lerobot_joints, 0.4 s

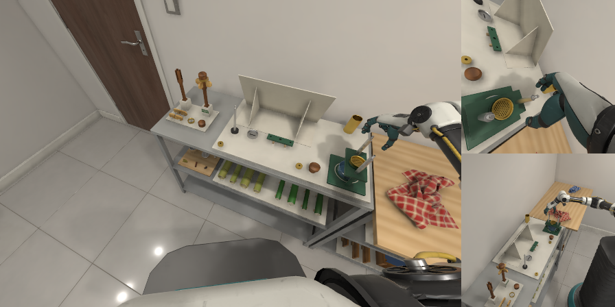R joints 10 68 85 72 -60 -19, 460 -595 210, 3 -12 -99, 98 20 0, 73, tips 14 3 124, 24 91 125, 6 90 125, -10 40 66, -21 39 59. Torso joints 410. Base. Camera 69 -14 705, 60 -6 -79, -10 -99 0
{"j1.pos": 9.6, "j2.pos": 68.2, "j3.pos": 85.0, "j4.pos": 72.4, "j5.pos": -59.9, "j6.pos": -19.5, "grip.pos": 76, "thumb_x.pos": 14.4, "thumb_y.pos": 2.7, "thumb_z.pos": 124.4, "index_x.pos": 24.1, "index_y.pos": 91.0, "index_z.pos": 125.0, "middle_x.pos": 6.1, "middle_y.pos": 90.2, "middle_z.pos": 125.4, "ring_x.pos": -9.8, "ring_y.pos": 40.4, "ring_z.pos": 65.7, "little_x.pos": -21.1, "little_y.pos": 38.8, "little_z.pos": 59.1, "t1.pos": 410.2, "forward.pos": 0.0, "left.pos": 0.0, "turn_left.pos": 0.0}

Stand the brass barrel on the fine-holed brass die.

{"j1.pos": 11.4, "j2.pos": 63.4, "j3.pos": 83.0, "j4.pos": 56.0, "j5.pos": -60.4, "j6.pos": -0.7, "grip.pos": 76, "thumb_x.pos": 14.5, "thumb_y.pos": 2.8, "thumb_z.pos": 124.4, "index_x.pos": 24.2, "index_y.pos": 90.8, "index_z.pos": 125.0, "middle_x.pos": 6.0, "middle_y.pos": 90.2, "middle_z.pos": 125.4, "ring_x.pos": -9.9, "ring_y.pos": 40.4, "ring_z.pos": 65.9, "little_x.pos": -20.8, "little_y.pos": 38.8, "little_z.pos": 59.1, "t1.pos": 410.2, "forward.pos": 0.1, "left.pos": 0.1, "turn_left.pos": 0.0}
